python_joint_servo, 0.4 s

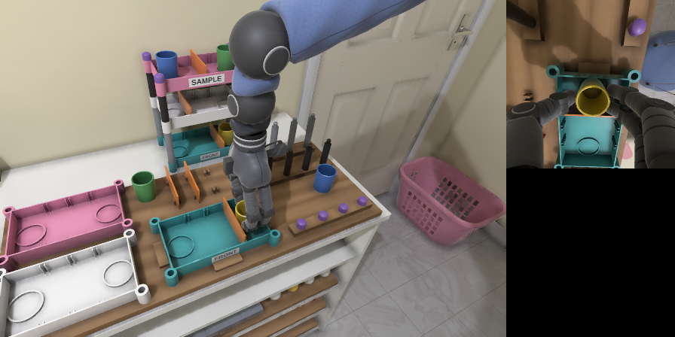R joints 115 40 -122 118 -68 10 6, 672 -221 72, -1 0 -100, -93 37 1, 45, tips 0 -33 177, 15 35 178, -15 34 178. Torso joints 599. Base. Camera 383 116 577, 48 -58 -66, -74 -67 6
arm.servo_j([2.001, 0.704, -2.128, 2.056, -1.191, 0.170, 0.099])
arm.gripper.move(0.045)
arm.move_thumb(0.000, -0.033, 0.177)
arm.move_index(0.015, 0.035, 0.178)
arm.move_middle(-0.015, 0.034, 0.178)
torso.move(0.599)
base.move(0.000, 0.000, 0.000)

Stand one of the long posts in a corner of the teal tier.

arm.gripper.move(0.061)
arm.move_thumb(0.000, -0.042, 0.177)
arm.move_index(0.015, 0.042, 0.178)
arm.move_middle(-0.015, 0.040, 0.178)
